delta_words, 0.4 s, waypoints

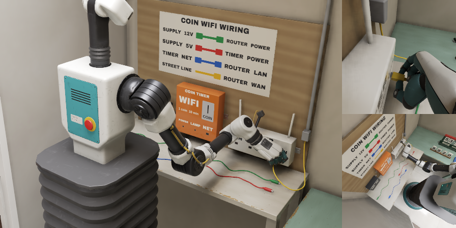R 457 906 1561, 38 87 31, 72 -6 -69, 2, tips 15 36 105, 18 61 109, 6 45 63, -10 43 56, -22 41 51. Base. Camera 969, 1 41 91, 100 -2 0

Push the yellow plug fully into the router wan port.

R right 1 up 2 near 5 tipaway 1 ccw 2 open 7t500494500i499505500m500500500r500500500l501500501 B500500501
